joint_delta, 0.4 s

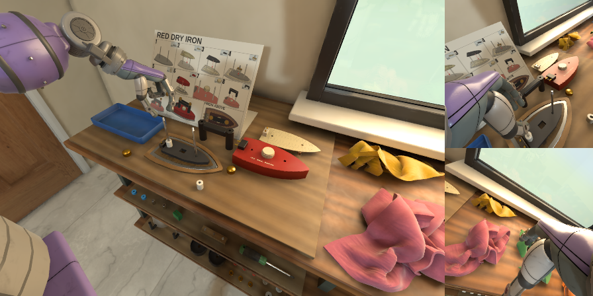R joints 99 60 -44 135 63 -100 60, 462 -202 218, 0 0 -100, 100 0 0, 96, tips 15 -12 123, 21 106 124, 4 106 125, -13 107 122. L joints 126 102 -90 95 116 -62 -16, 418 480 169, -4 -31 -95, -99 15 0, 29, tips 15 -25 124, 24 -68 125, 6 -69 125, -10 -40 66. Torso joints 333. Base. Head 41 43. Camera 175 54 458, 55 48 -68, 65 -76 0

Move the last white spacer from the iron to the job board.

R501501498500501501500500 L468488376481549640412501t500500500m500499500r500500499 B500500500 E500500
